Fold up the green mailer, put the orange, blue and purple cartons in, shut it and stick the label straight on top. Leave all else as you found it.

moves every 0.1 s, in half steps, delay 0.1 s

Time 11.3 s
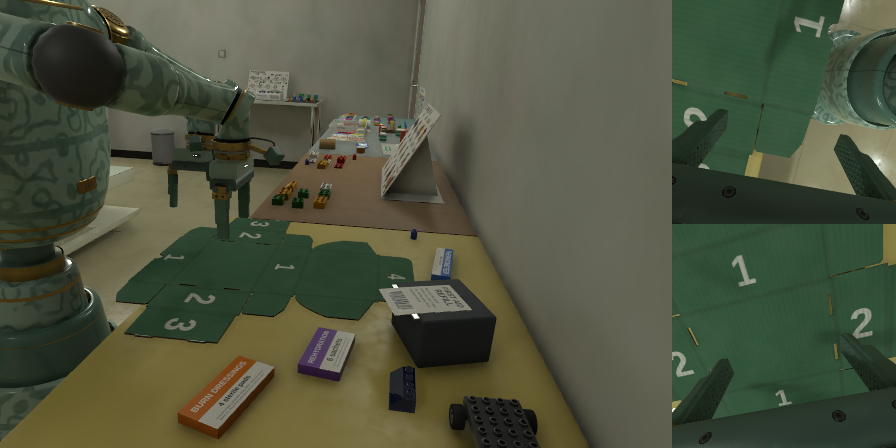C520 R457580450500600500488500401110e428510384 L427587491497598479401500511110e419533574

hold
hold
hold
R500524500500500500460 L470522497490502487460
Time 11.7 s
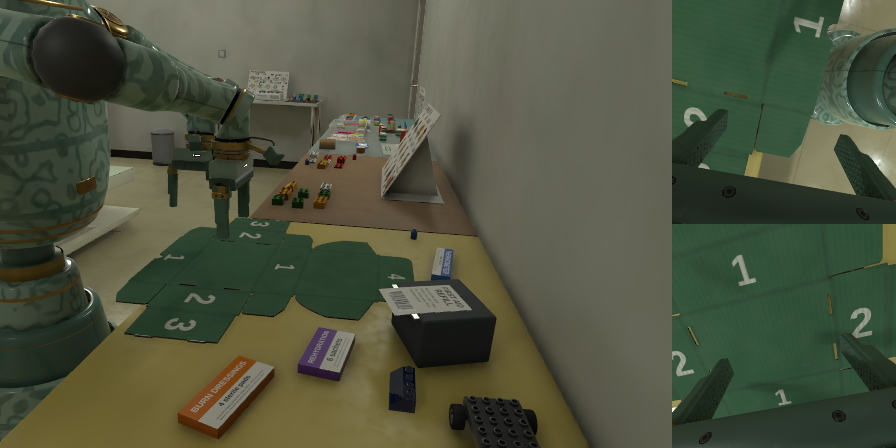C520 R457580450500600500488500401110e428508385 L427586491497598479401500511110e420531575

R500550500500498500460 L439544496478504474460
R497560500498498501460 L422552496473504468460
R497556500500500500460 L424550495473504468479
R499554498500500500460 L428550491474506469500
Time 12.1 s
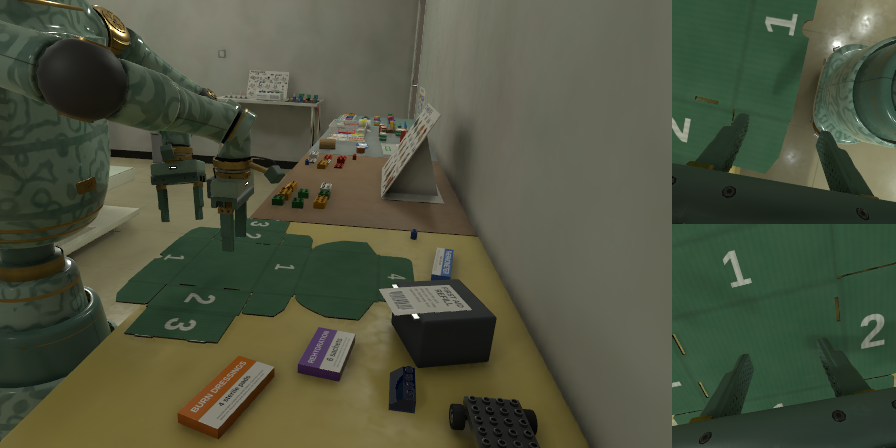C520 R457589450500600500489500401052e428514386 L415595490514593465403519512060e408538581

R500550497500500500463 L434548489477506472500
R500542500 L455548484483504480500
R498532501 L482548479489502488500
R500526500 L502546476
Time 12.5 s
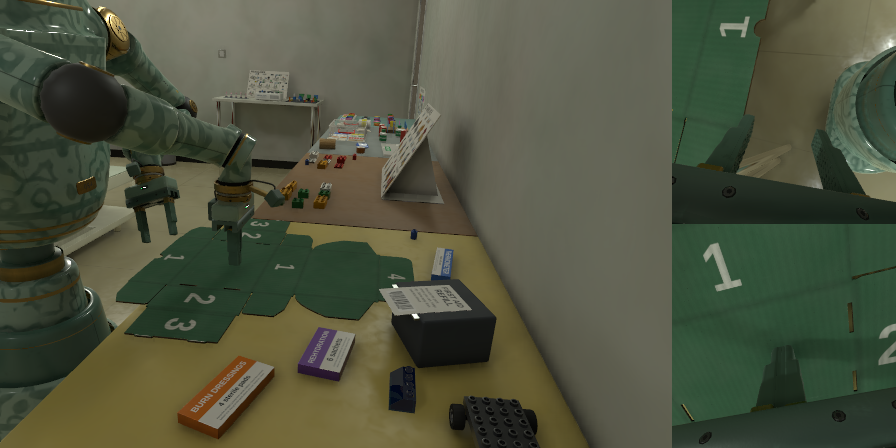C520 R457599450499600500489500401000e426520388 L404605487527583451407536511060e391544586

R502520499 L509538478
L506522485
R500504500
hold
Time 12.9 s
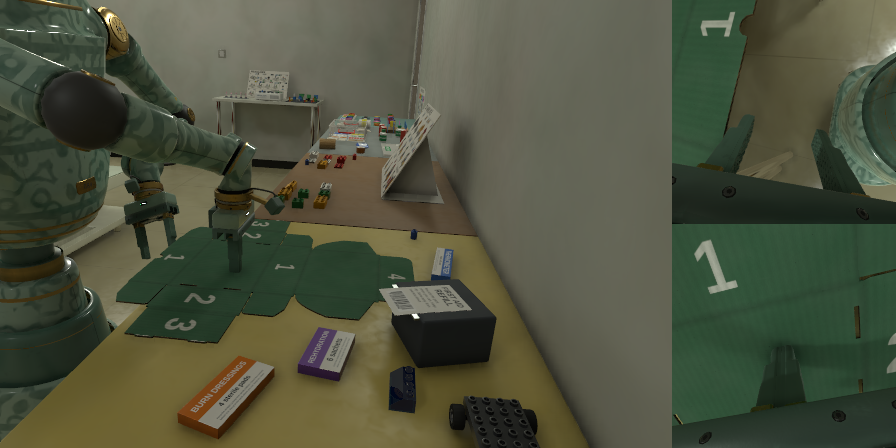C520 R457602450500600500489500401000e426523389 L405612483528582450408538510060e390549582

hold
R500506500
R500508500
R504510499
R516510498
R526512495
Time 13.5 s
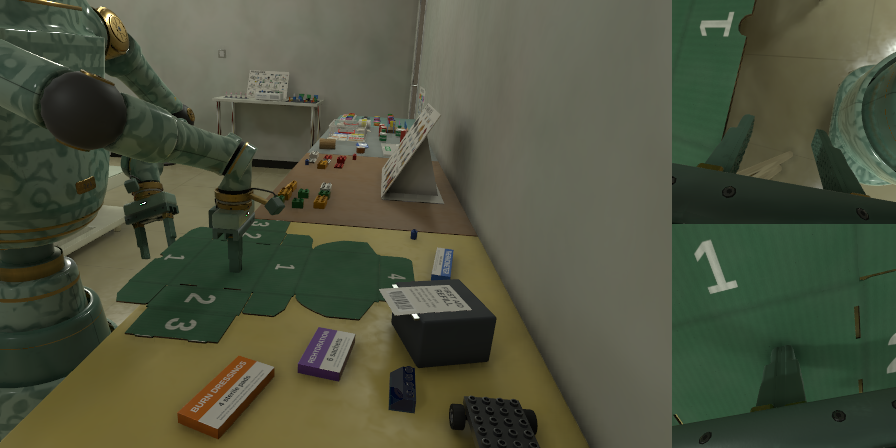C520 R457602450499600500489500401000e426523389 L405612484528582450408538510060e390549582

R531512494
R525512494
hold
hold
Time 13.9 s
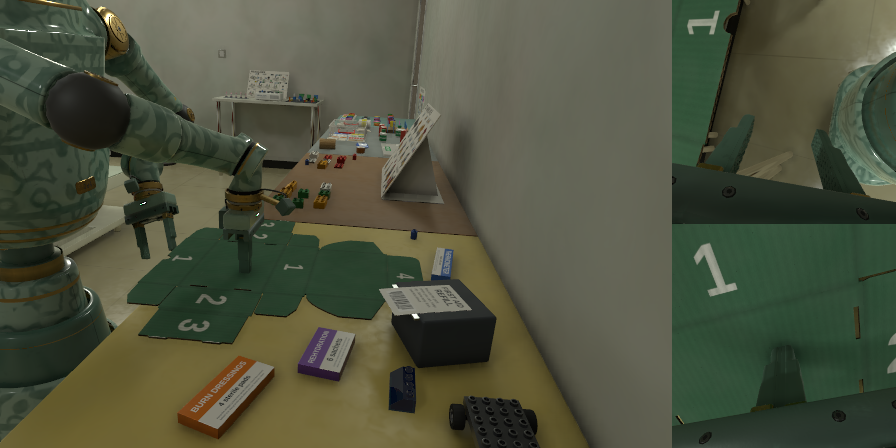C520 R462602449499600500489500401000e426523391 L405612484528582450408538510060e390549582

hold
hold
L525494496500498500500
L544488492500496500500
L538482491
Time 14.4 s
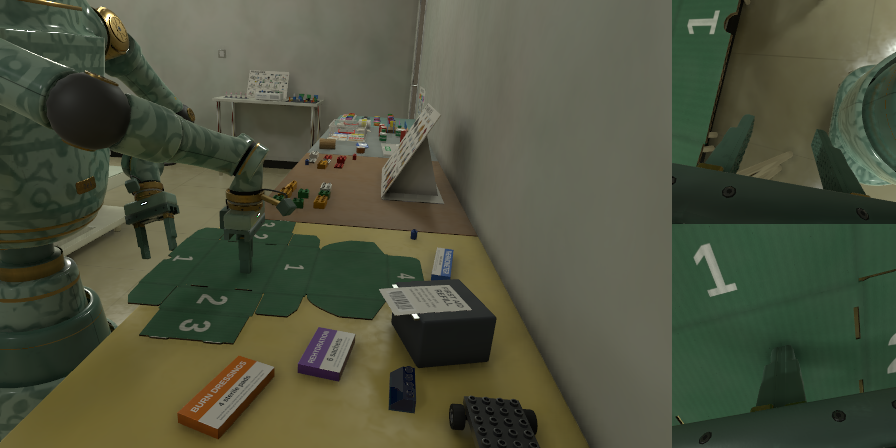C520 R462602449499600500489500401000e426523391 L407611483528582450408538510060e391549581

L519478496503498500500
R503512498499500498500 L510472500e519492498
L513466498503498500500e520492497
L519462496507498500500
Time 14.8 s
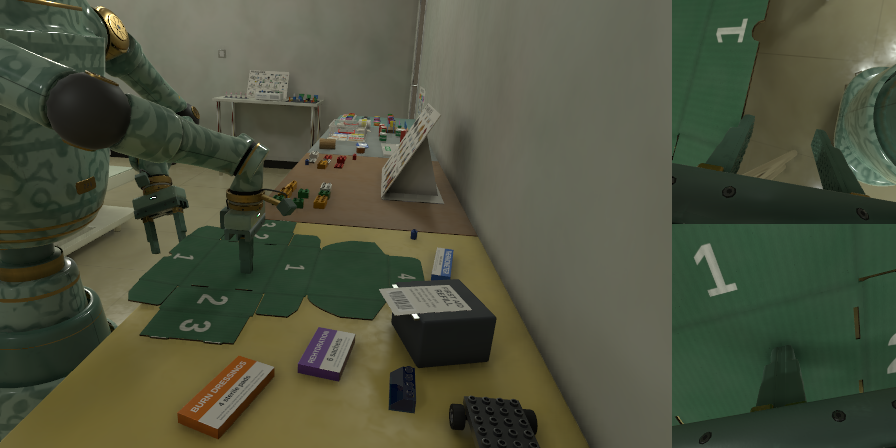C520 R462602449500600500489500401000e426523391 L412607483529583452408537509059e395548580

L525458494510496497500
L532458493513494498500
L540460493518492497500
L544466492520492500500
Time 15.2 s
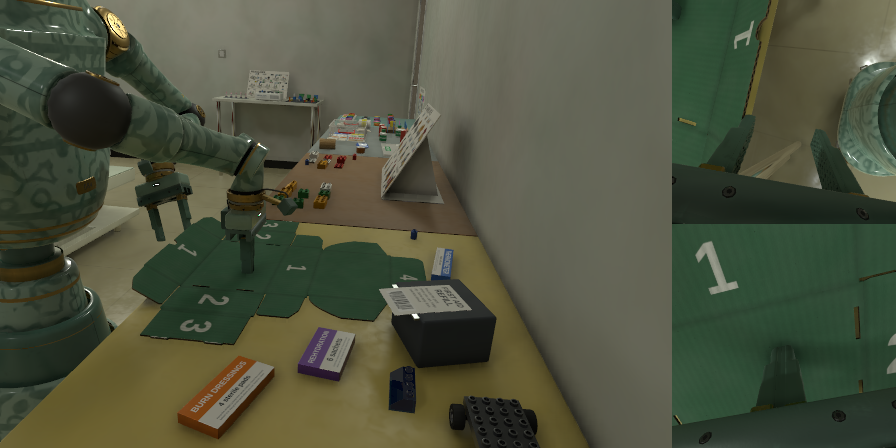C520 R463602449500600500489500401000e426523391 L416599482530586459407537508058e400548577

R494514499 L547472492522492503500
L548478494522492506500
L546484495523492508500
L544490495520494510500
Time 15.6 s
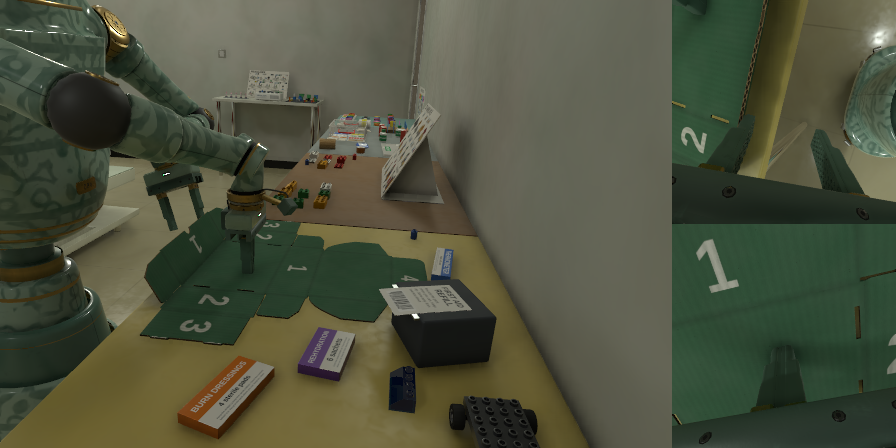C520 R463602449501600500489500401000e426523391 L424593481531592474406534509059e409550568

L544496495517496510500
L542502496510496510500
L538508497504498509500
L533512498502500509500
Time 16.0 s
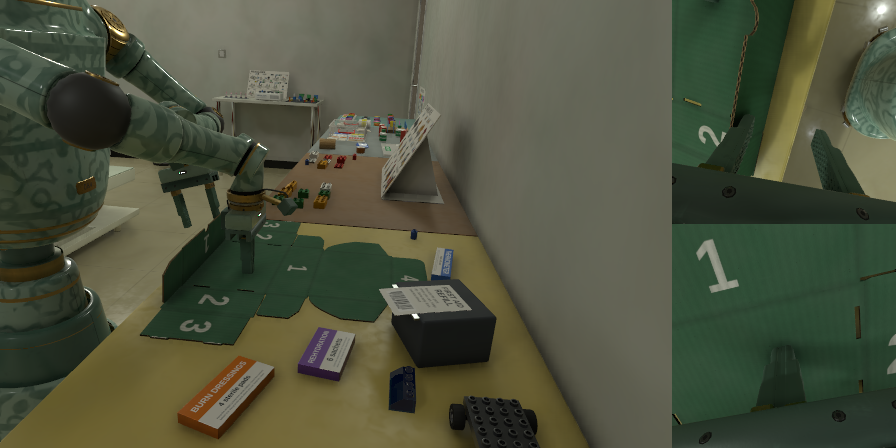C520 R463602449501600500489500401000e426523391 L433592480525596487404526509059e417548559

L527514500500500510500
R494514499 L520514500
L508514501502498506500
L475520506509498506500
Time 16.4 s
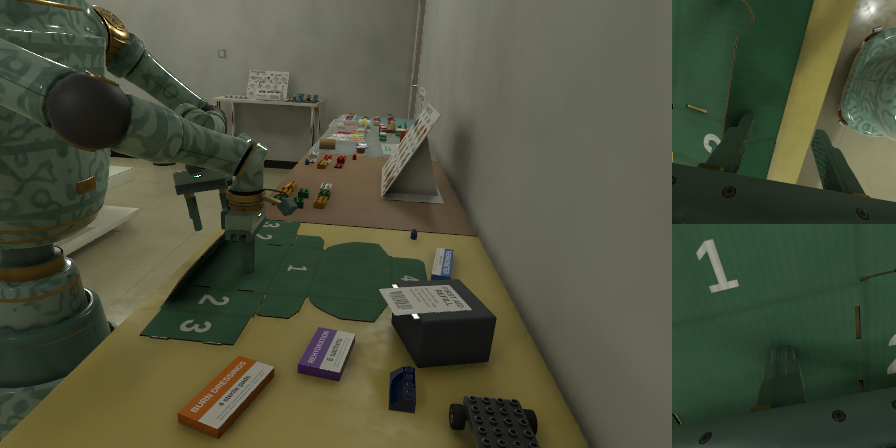C520 R463602449501600500489500401000e426523391 L438594480519597487403521509060e419547558

L444524512516496508500
L440522517516496508500
L456516525511498504500
L468512551505500504500
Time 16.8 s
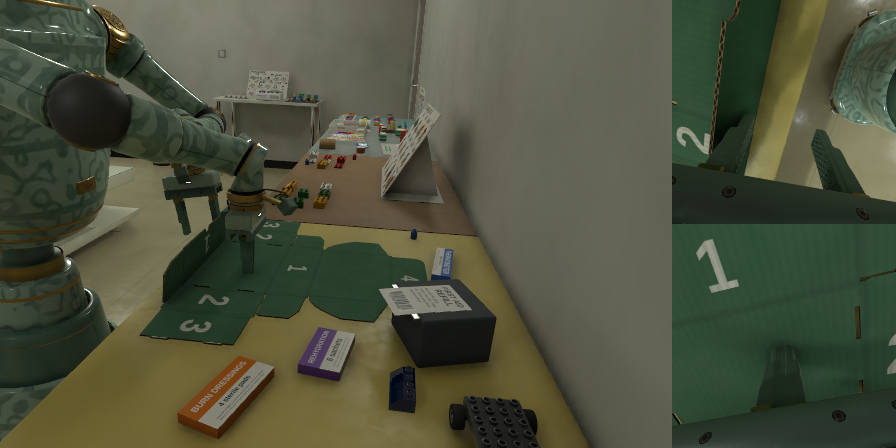C520 R463602449501600500489500401000e426523391 L430597482515599496402516509060e419549556

L478508577
L491504574
L508500554
L528496527
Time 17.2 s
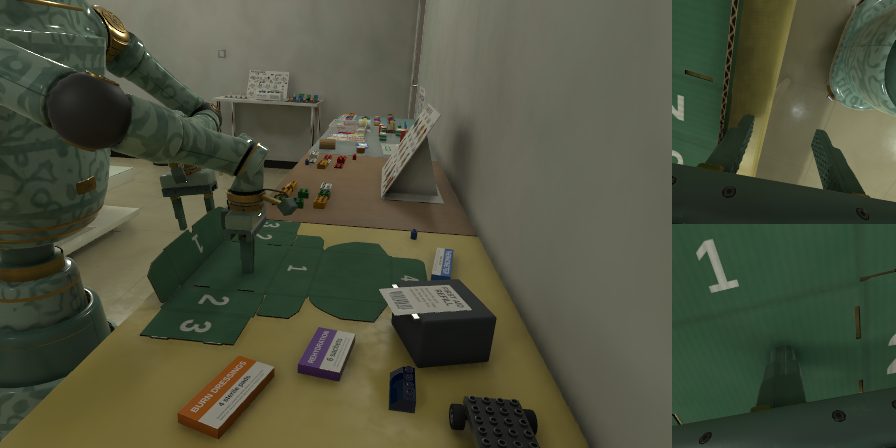C520 R463602449501600500489500401000e426523391 L425599495514599498401514509060e413546569

L544494505
L552492486
L554492472
L545492456
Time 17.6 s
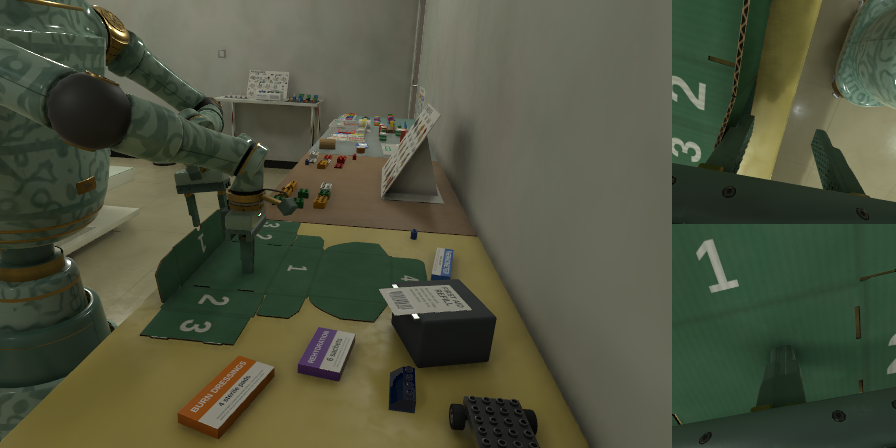C520 R463602449501600500489500401000e426523391 L433598497514599498401514510060e414543570

L531492444
L513496438
L500498437500498500500
L492500439500496500500
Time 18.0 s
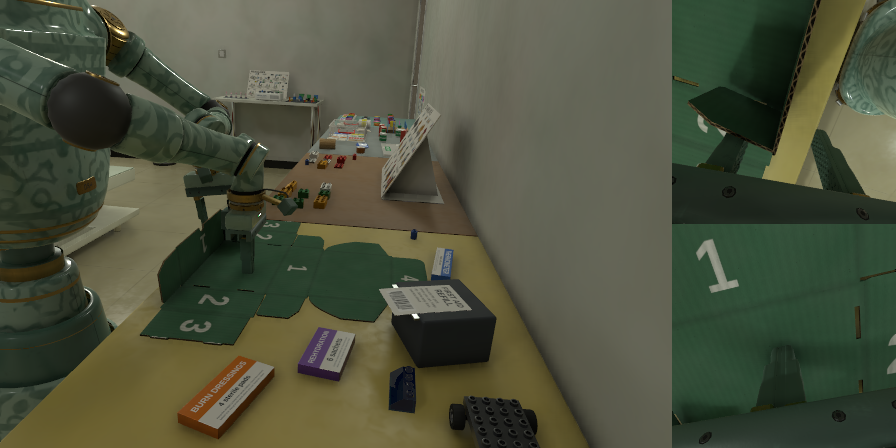C520 R463602449501600500489500401000e426523391 L440597487514599499401514509060e421545559

L490500447500496500500
L493502468
hold
L499500498499500498500
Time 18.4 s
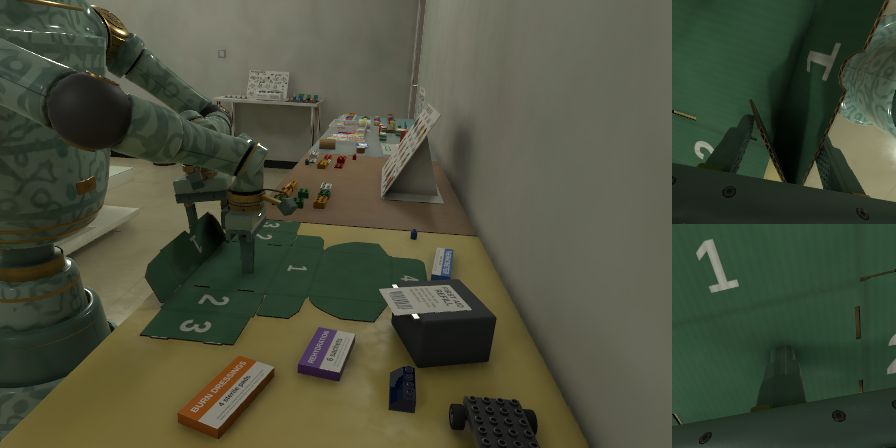C520 R463602449501600500489500401000e426523391 L438597476514599499401514507060e424546549

hold
hold
hold
R494468499500500503540 L500500500500500500460
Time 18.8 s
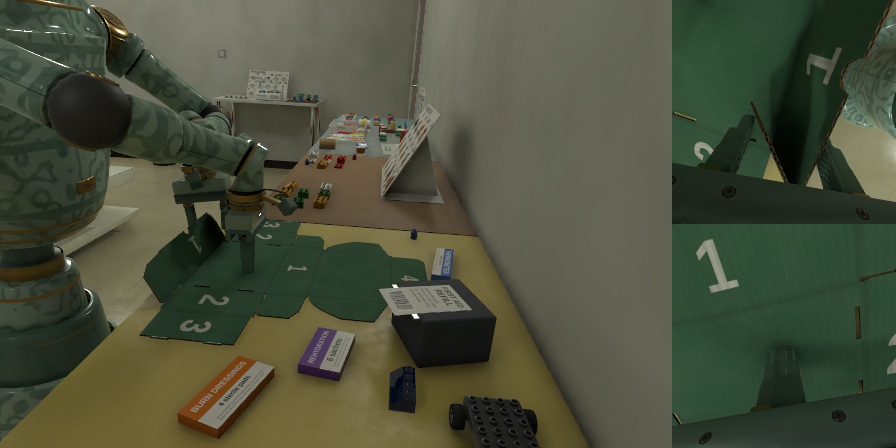C520 R463602449501600500489500401000e426523391 L438597476514599499401514507060e424546549

R494420499500498503540 L500500500500500500460
R496388498500494500540 L500500500500500500460
R484392492500486500520 L498500501501500502480
R462424479500462500500 L503500500501500504500
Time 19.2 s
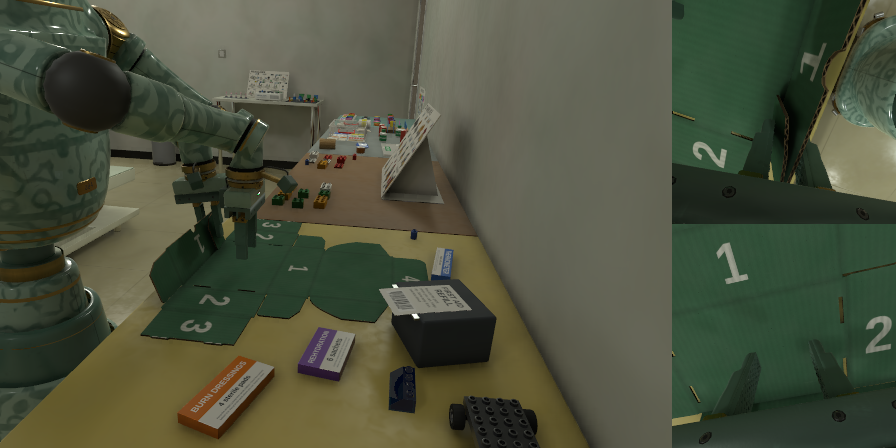C520 R462589449500600500491500400052e428515387 L438597476514599499401514507020e424547549

R439460466498440501500 L507502500500502507500
R429486458498430501500 L509502498500502510500
R428496457498426501500 L507502500500502510500
R426502455498426501500 L509502498500502510500
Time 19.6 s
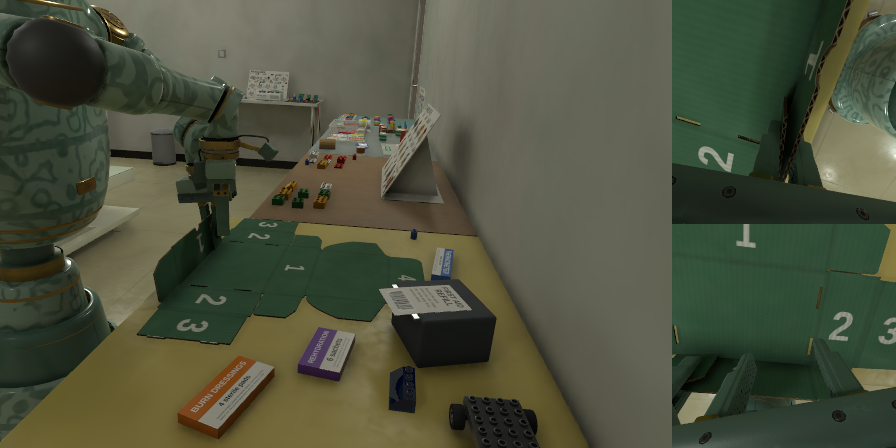C520 R451578442501600499528499404060e425509376 L439597476510600499401510508010e425546549

R425502456498426501500 L509502498502502509500
R425502456498426501500
R426502458498426501500
R426500458497428500500
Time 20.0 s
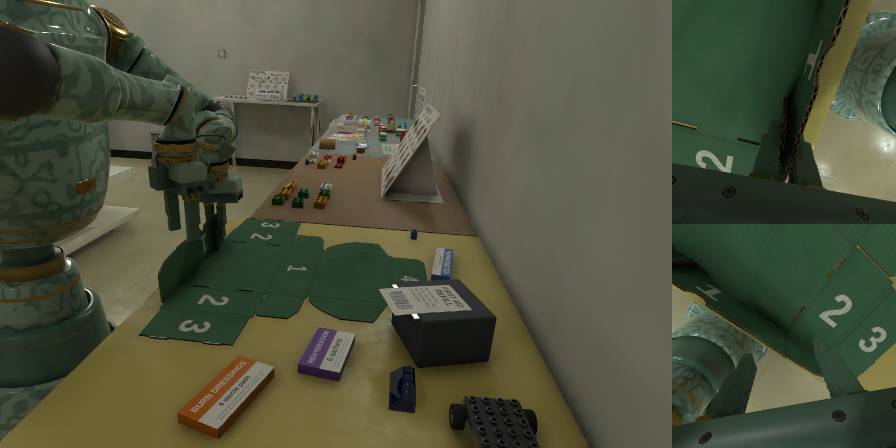C520 R436579433502600499573498432060e418511364 L441597476504600499400504509010e426545548

R429502458497430500500
R441510464498440501500
R455522474498454501500
R474552485498472501500
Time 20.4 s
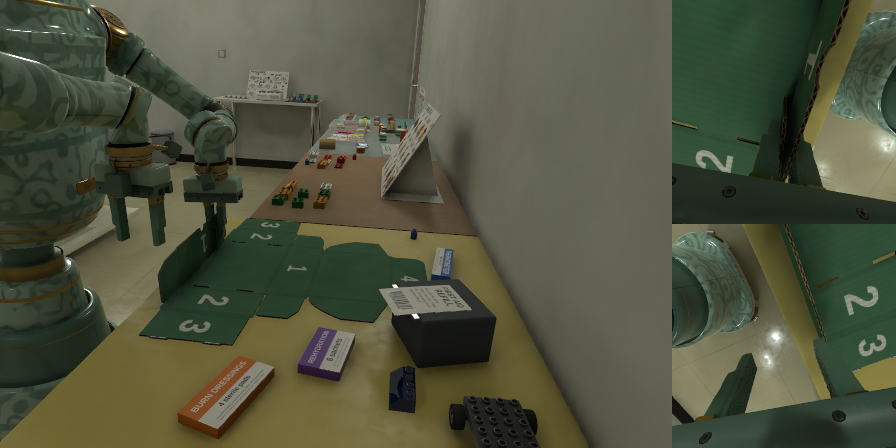C520 R422580425503600499597497476060e410513355 L441597476504600499400504509010e426545548

R491576492500488500500
R506574495
R520556497500500500500
R536534498
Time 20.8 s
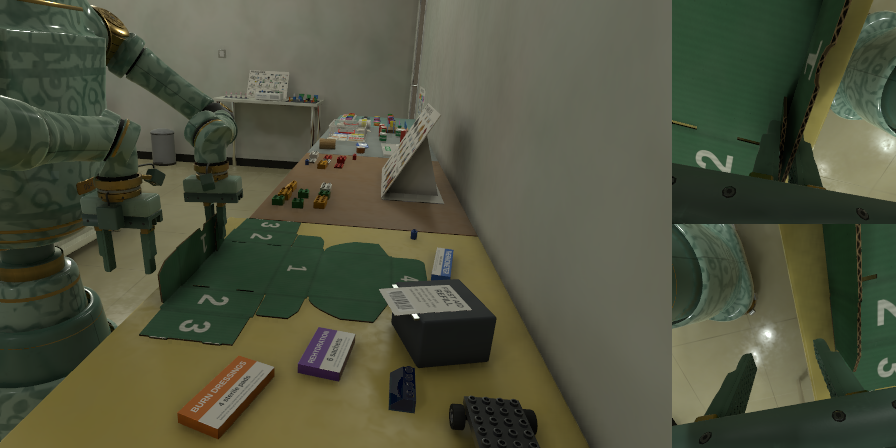C520 R419593423503600500599497489060e405522353 L441597476504600499400504509010e426545548

R547516500
R555504506
R560498517
R554496535
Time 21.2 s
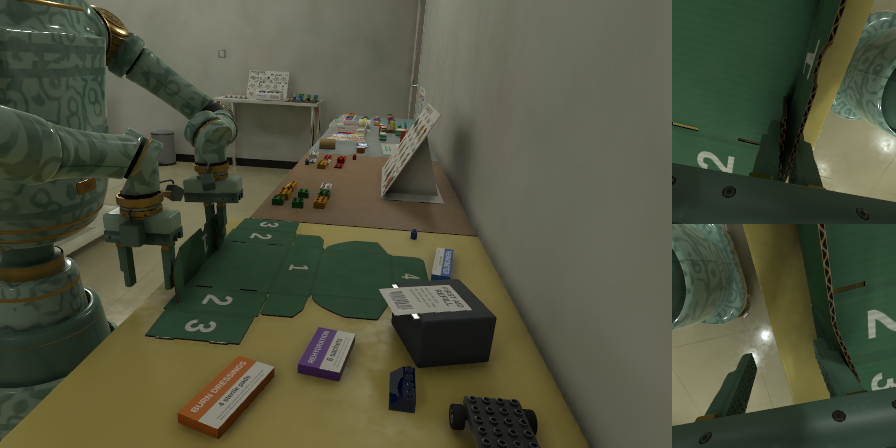C520 R428598423503600499599497489059e407524356 L441597476504600500400504508010e426545547

R542496549
R526498561
R512498566
R504500562500502500500
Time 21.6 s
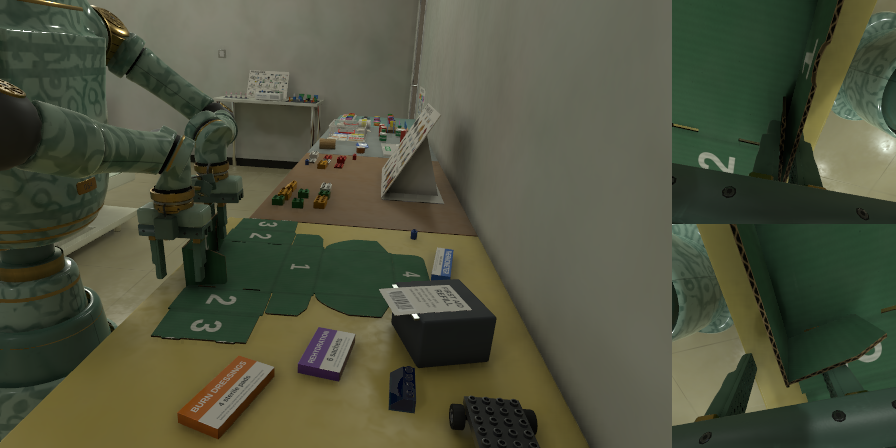C520 R437598432503600500599497488060e414524365 L441597476504600500400504508010e426545547

R500500553500504500500
R497500532
R497498512502502499500
hold
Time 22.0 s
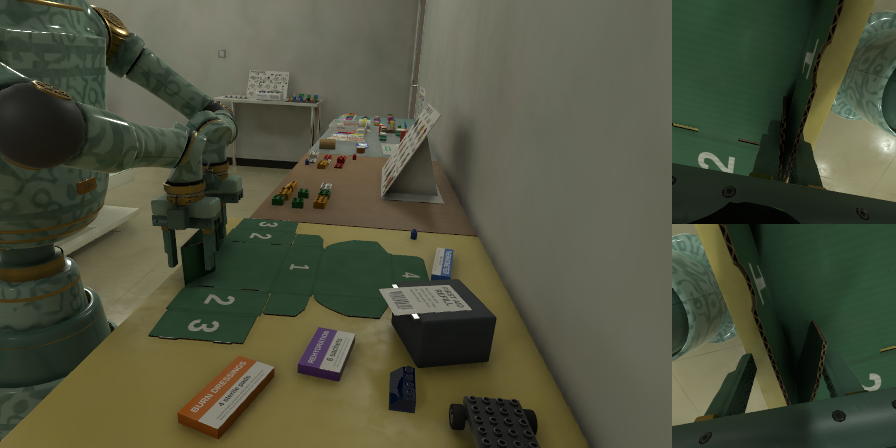C520 R438598443503600499599497486060e419526375 L441597476504600500400504509010e426545547

hold
hold
R499500498500500500460
R499500498500500500460
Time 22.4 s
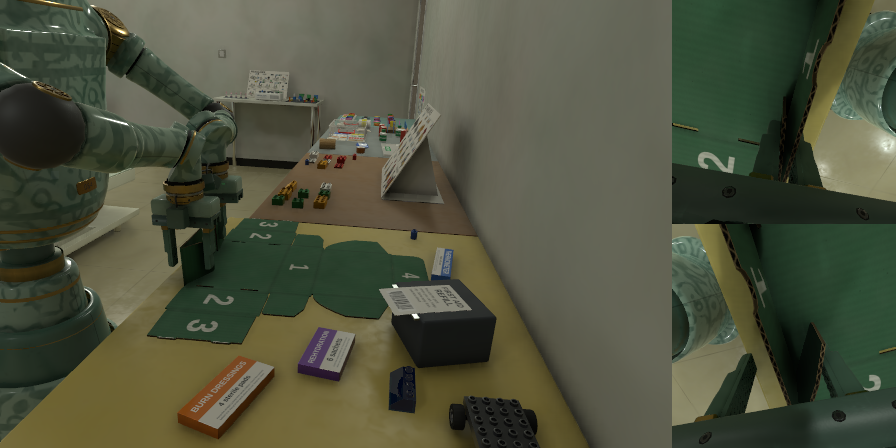C520 R438598443503600500599497486060e419526374 L441597476504600500400504509010e426545548

R500500500500500500460
hold
hold
hold
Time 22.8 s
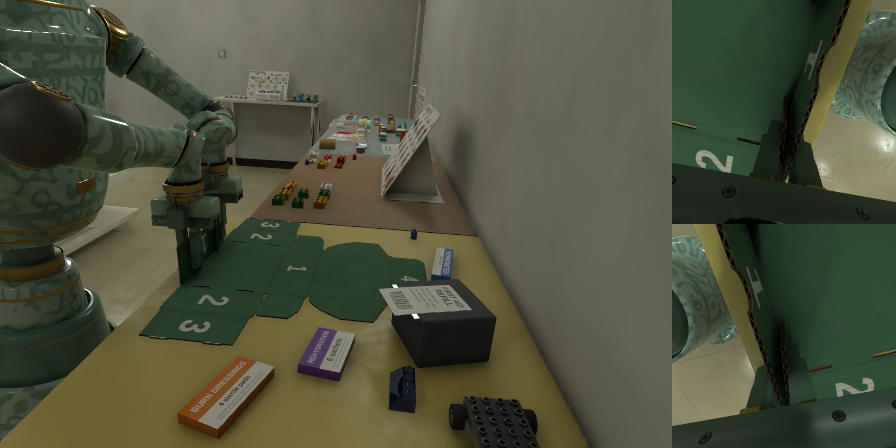C520 R438598443504600500599496486010e419526374 L441597476504600500400504509010e426545548

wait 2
R498476501500500500540
R500452500500500500540
R501436502501500502540
R500442497501500502518
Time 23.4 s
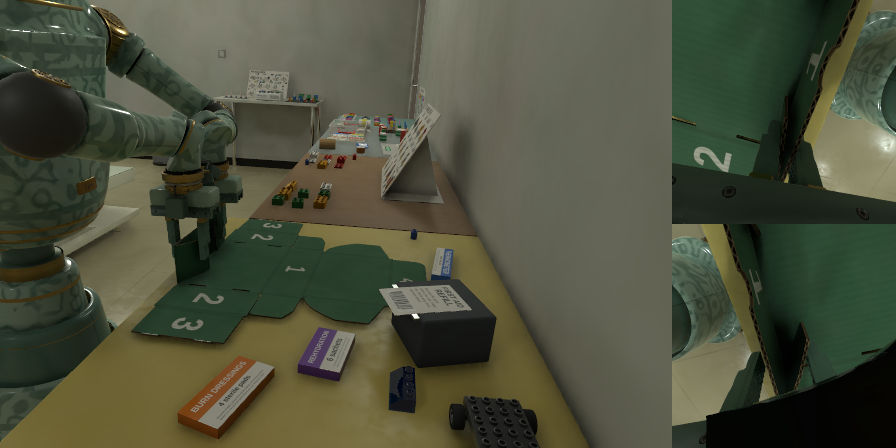C520 R438591443504600499599496486051e420523374 L441597476504600500401504509010e426545548

R500444497 L500502500500500503500
R501446492
R508454467501500502500
R514466439
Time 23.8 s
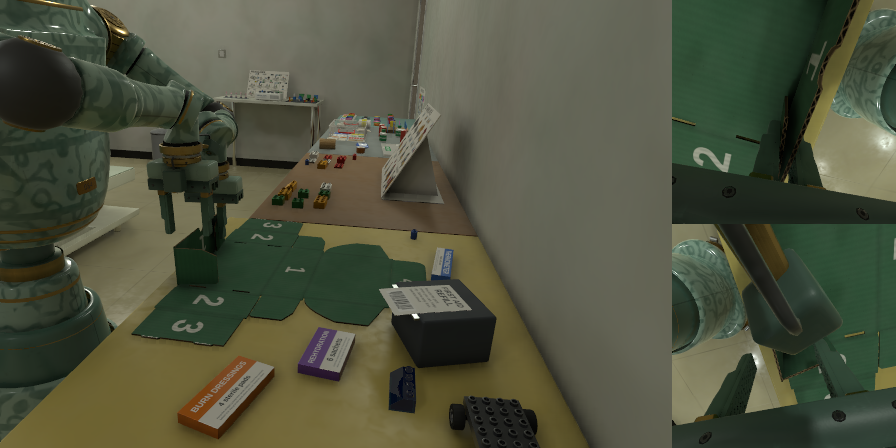C520 R438580441503600500599497486060e422514372 L441597476503600500400503509010e426545547

R514480432503500500500 L498500501496500501500
R512492439503498500500 L500498503493500500500
R512496446503498500500 L500496503490500500500
R513496448 L500496503488500501500
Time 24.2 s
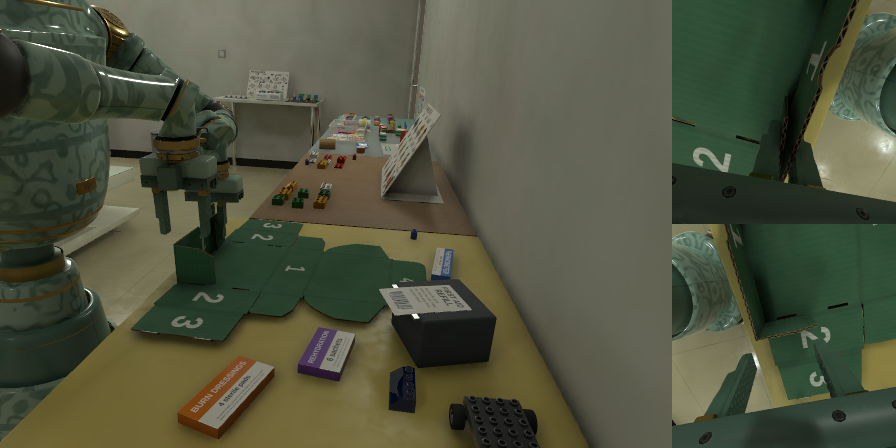C520 R441576427503600502599497487060e415511360 L441597476503600498400504509010e426545548

R512496446503500500500 L500496503490500503500
R509494446 L500496503491500502500
R511494444503500500500 L498496501491498502500
R512496446 L498496501491498502500
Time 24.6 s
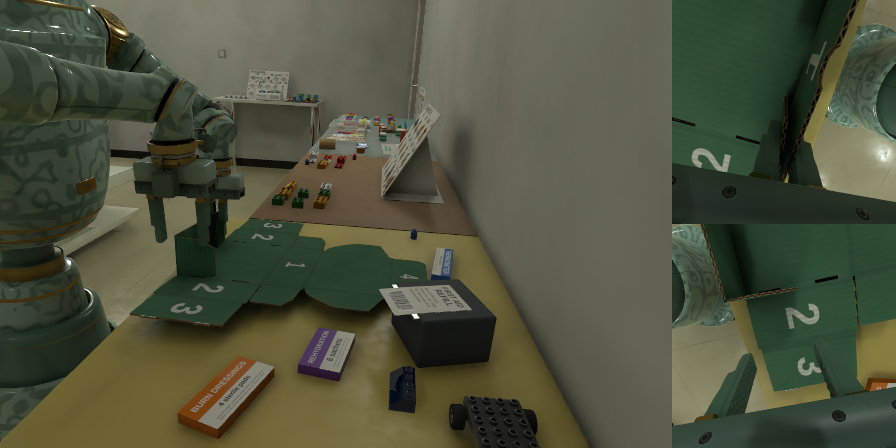C520 R443575416503600504599498487060e408510352 L441596477502600491400503509010e424545552

R512496446501500502500 L500496503491500502500
R512494446503500500500 L500496503491500502500
R510494447503500500500 L500496503490500500500
R511496444503498500500 L498496501491500502500
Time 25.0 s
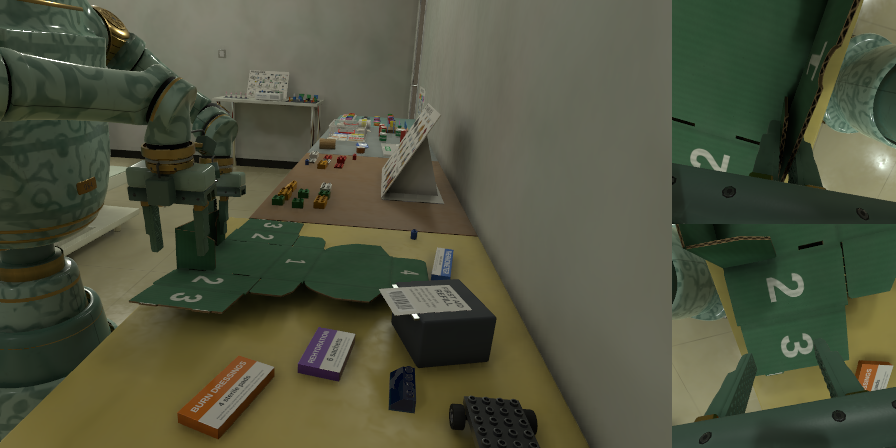C520 R446574404502600506599499487060e400509346 L441595477502599485400503508010e422546555

R516500428504498502500 L498498501494500502500
R519512416
R514540435503500500500
R508564471
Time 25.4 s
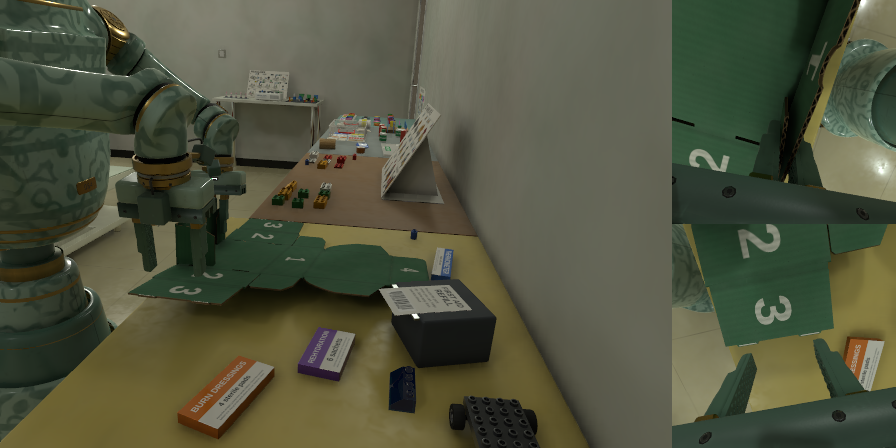C520 R450576389501600509599500488060e393509340 L441595477501598483400503508010e421546557

R502576496
R499570506
R501534514
R501496522
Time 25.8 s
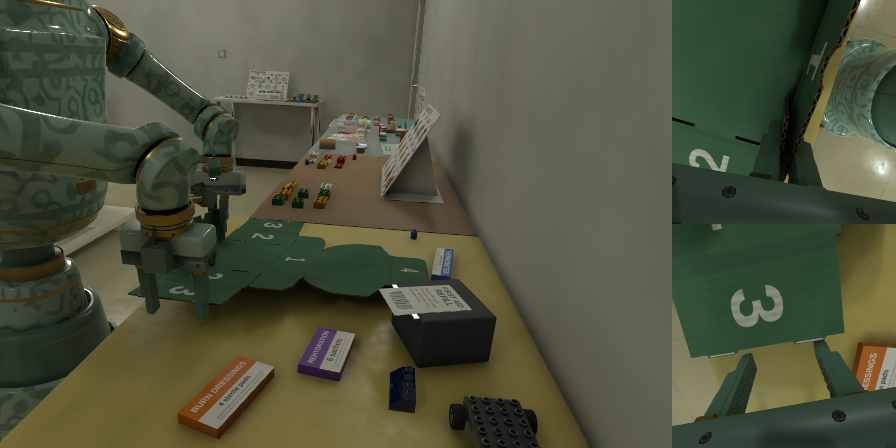C520 R450591388501600509599500488060e392516342 L441595477501598483400503508010e421546557

R500484517
hold
hold
hold
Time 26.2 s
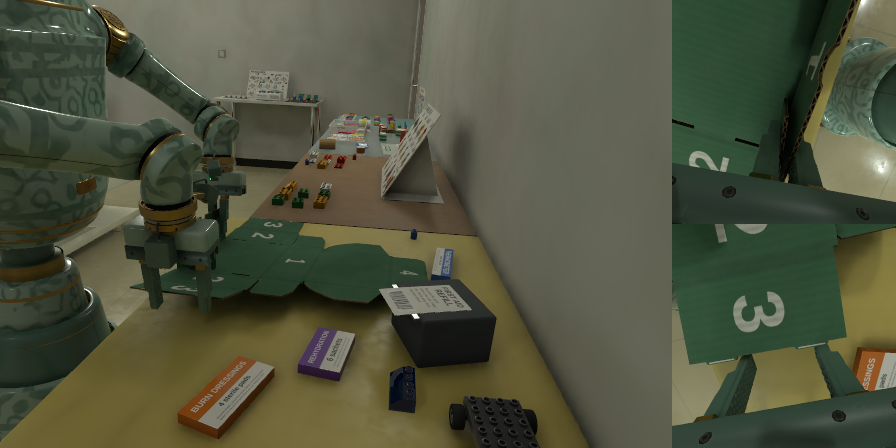C520 R450589390502600509599500488060e394516342 L441595478501599483400503508010e421546557

R500470517 L500498497
R501442532
R503424548
R506420561
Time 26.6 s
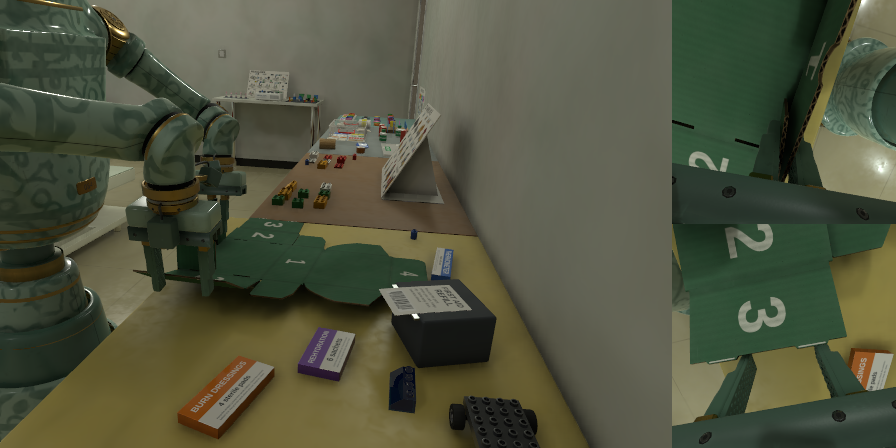C520 R451581393502600509599499488060e395514342 L441595478501599483400503508010e421546557

R508422574
R507432582
R506448585
R508462584
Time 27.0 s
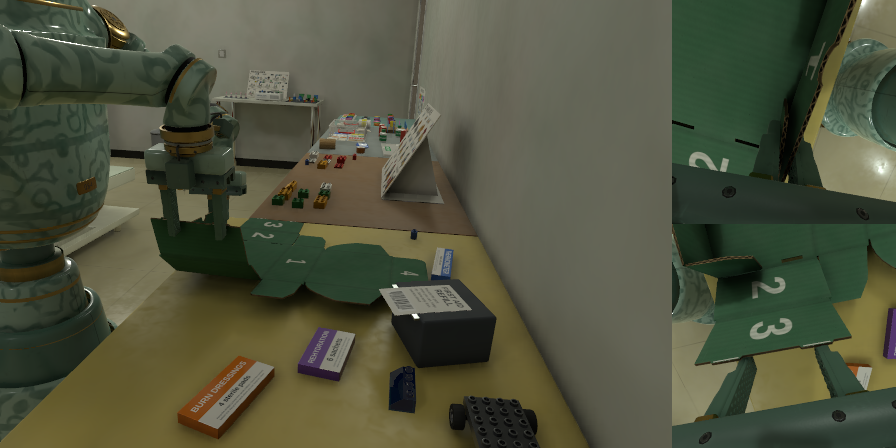C520 R453566409502600509599500488060e403507347 L441595477501598483400503508010e421546557

R508476577
R507486572
R506494568
R504500552
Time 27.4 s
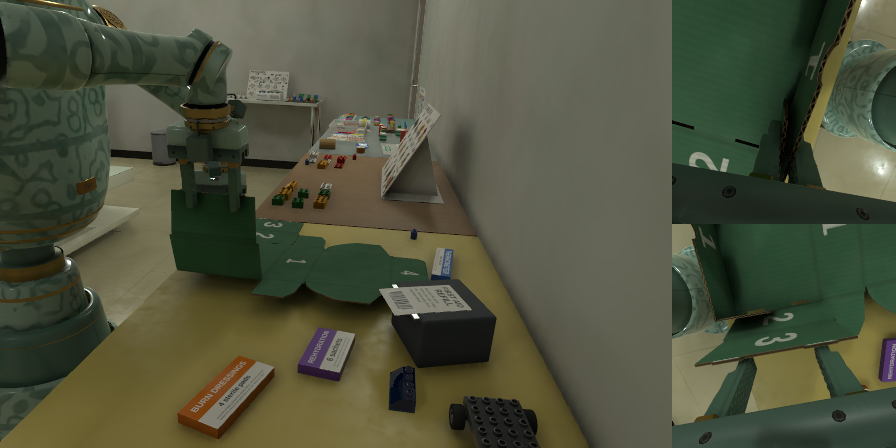C520 R455562425501600509599500488060e414504357 L441595477501598482400503508010e421546557

R498494491
R493486428
R495482396
R504484399
